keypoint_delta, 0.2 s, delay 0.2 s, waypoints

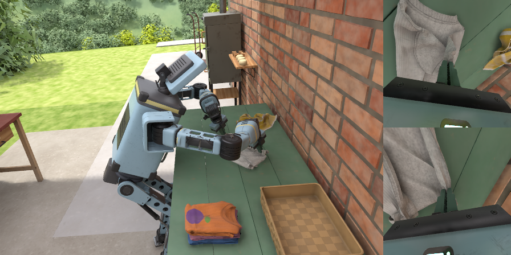R 323 887 1407, 30 92 24, 72 -38 58, 3. L 127 854 1583, 30 92 26, 71 -40 59, 3. Base. Camera 1717, -4 45 89, 100 9 0

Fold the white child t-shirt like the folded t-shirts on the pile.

R491511495513493509506495503 L482522489510493510504499505 B500500500
